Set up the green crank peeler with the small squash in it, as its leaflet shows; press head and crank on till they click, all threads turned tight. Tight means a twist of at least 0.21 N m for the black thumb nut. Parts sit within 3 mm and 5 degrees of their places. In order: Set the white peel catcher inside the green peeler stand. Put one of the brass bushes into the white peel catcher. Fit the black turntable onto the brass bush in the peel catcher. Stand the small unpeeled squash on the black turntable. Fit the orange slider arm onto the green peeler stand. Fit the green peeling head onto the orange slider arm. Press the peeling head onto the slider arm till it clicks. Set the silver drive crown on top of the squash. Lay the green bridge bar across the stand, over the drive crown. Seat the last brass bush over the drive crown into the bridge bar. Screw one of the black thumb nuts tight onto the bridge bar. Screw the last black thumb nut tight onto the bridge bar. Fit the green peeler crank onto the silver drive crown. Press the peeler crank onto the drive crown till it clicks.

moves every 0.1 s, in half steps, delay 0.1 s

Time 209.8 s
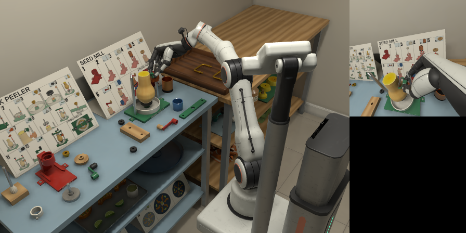C536 R466705612450569447431506572002t519550676i523582678m509564589r486561580l469559573e547659524

Rt501507498i501493498
Rt500501500i500499500
Rt500499500i500501500
Rt500499500i500502500
Rt500498500i500502500
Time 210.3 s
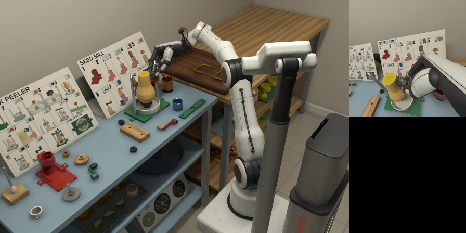C536 R466705612450569447431506572004t519548676i523583678m509564589r486561580l469559573e547659524

R500498497t500498500i499503500
Rt500497500i499503500
Rt501498500m500498504r500499502l500499502
Ri499502500m500499506r500499505l501496504
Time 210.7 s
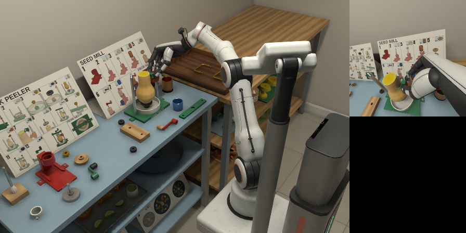C536 R466705612450569447431506572008t519546676i523586678m509564589r486561580l469559573e547659524

Rt502499500m500499511r500498505l501497507
R501494498m499499509r500498509l501499504
R501488498m499500504r500499506l500500503
R501480498m500500503r499501505l500500502
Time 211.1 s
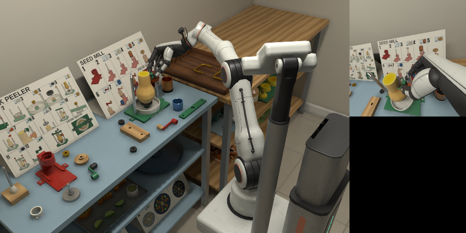C536 R466704612450569447431506572009t521545676i522588678m509562600r486558588l469556579e547659524

R500472497504500501500m500500503r500500503l500500502
R499472494508502499500m500500503r500500503l501500502
R499480494511504498500m500500503l501500502
R499490494510504500500m500500503r500499502l501500502
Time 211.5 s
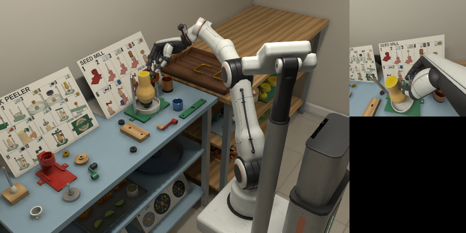C536 R465700612450571450432503573009t521545676i522588678m509562602r486558592l469556581e548658523

R500496497l500500503
Ri500501500
hold
hold
Rt500504500i500495500l501500500
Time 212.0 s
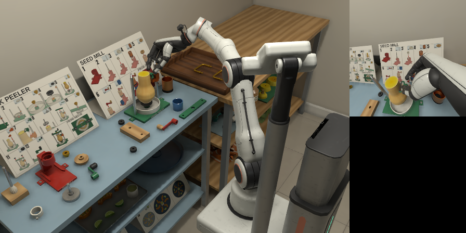C536 R465699612449572453433501574009t521545676i522589678m509562605r486557594l469556585e548656520

hold
Rt500504500i500495500
R501498496t500504500i501495500
Rt500504500i501495500
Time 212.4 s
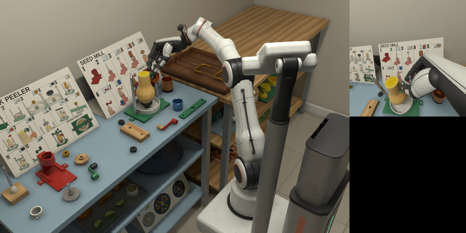C536 R465699612449572453433501574003t521549676i522584678m509562605r486557594l470556585e548656520

Rt500504500i501495500
R501498498t500504500i500495500
Rt500504500i500495500
Rt500504500i500495500
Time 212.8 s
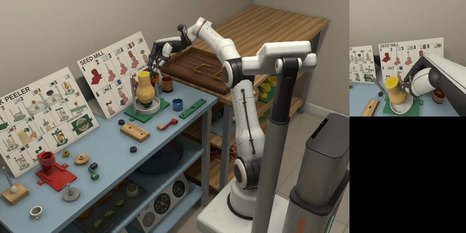C536 R465699612449572453433501574000t521554676i523578679m509562605r486557594l470556584e548656520

Rt500504500
Rt500504500
R501500496t501510497i502488496m500500499r500500499l500500499
Rt503526490i506471488m500500496r500500496l500500497
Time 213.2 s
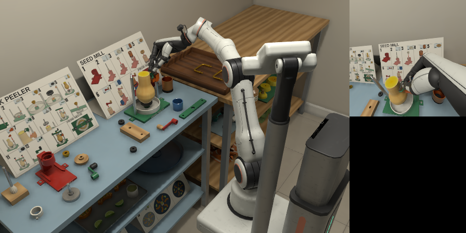C536 R465699612449572453433501574000t521557677i523575679m509562605r486557594l470556584e548656520

Rt502523491i505474489m500499495l501501496
R501498496t501514494i503483493m500500495r500500496l502501496
Rt501506497i502491497m500500495r500500496l501501496
R500500497t500501499i501497499m500500496r500500496
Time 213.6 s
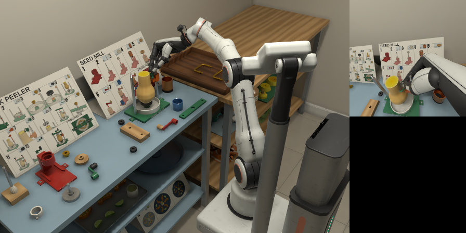C536 R465699612449572453433501574000t521558676i524573678m509561600r486557589l471557580e548656520

R500504497t500501499m500500496r499501496l500500497
R501508498i500499499m500501496r499501497l500501497
R503510500t500502499m500501498r499502498l500500499
R504512501m500501501
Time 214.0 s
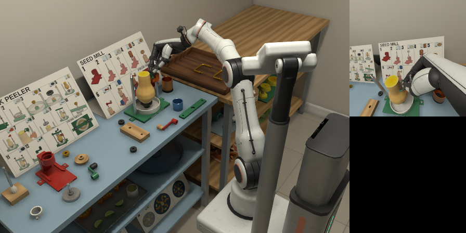C536 R465701612449572453432501574000t522556676i524574678m509562594r486558585l470558576e548656520

R504514501t500508497i501492497r500501501l501499502
R502518501t502527489i505473488m500500502
R500522500t505543478i509457476m500500499r500501499l501500500
R500520497t505547475i510453472m500500496r500501497l500501497
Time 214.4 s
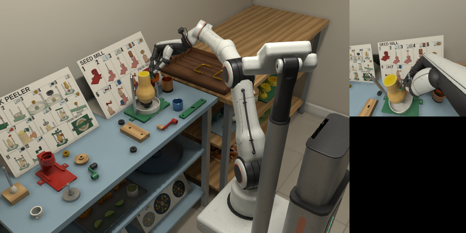C536 R465702612449572453433500574000t523558675i524573677m509563596r486559586l470557578e548656520

Ri510452472r500501496
Rt505546476m500501496r500501496l500501497
Rm500501497l500501498
Rt505545476i510450471r499502498l500501498
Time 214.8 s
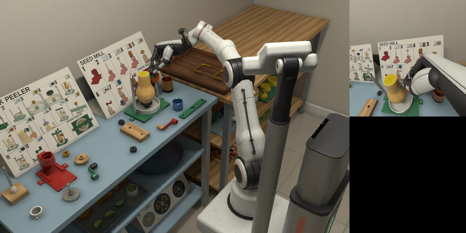C536 R466703612449572453433500574000t523560675i524574678m509564591r486560581l469558574e548656520

R497518498t505545476
R497526498m500500499
R498532496i511449470r500500499
R497538498
